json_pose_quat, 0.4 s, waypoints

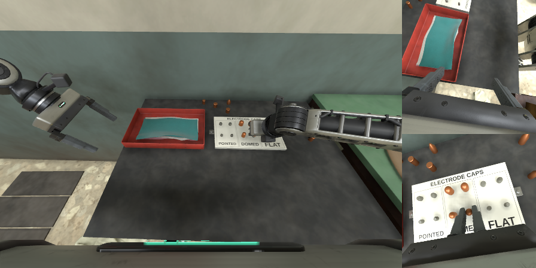R 448 -219 43, 51 -1 -86, -2 -100 0, 15. L 369 295 145, -3 -57 -82, -100 6 0, 109. Base. Head 0 52. Camera 115 0 459, 61 0 -79, 0 -100 0
{"right": {"position": [0.448, -0.219, 0.043], "rotation": [0.001, 0.964, -0.012, 0.267], "gripper": 0.015}, "left": {"position": [0.369, 0.295, 0.145], "rotation": [0.217, 0.653, -0.695, 0.206], "gripper": 0.109}, "base": [0.000, 0.000, 0.000], "head": [-0.001, 0.909]}

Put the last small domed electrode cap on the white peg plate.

{"right": {"position": [0.448, -0.219, 0.032], "gripper": 0.000}, "head": [-0.002, 0.907]}
